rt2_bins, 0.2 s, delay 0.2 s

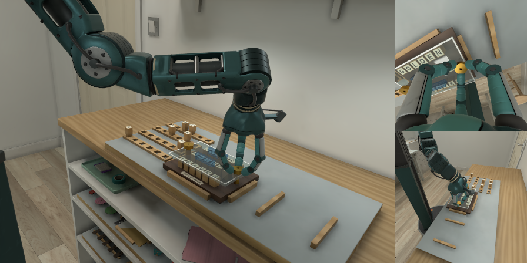R 195 -467 85, -1 0 -100, -100 5 1, 21, tips 0 -19 152, 16 9 153, -16 9 152. Base. Camera -396 -437 402, 92 11 -37, 14 -99 6

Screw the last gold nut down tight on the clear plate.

0 128 128 128 130 128 45 244 128 122 130 135 132 131 122 131 132 128 128 128
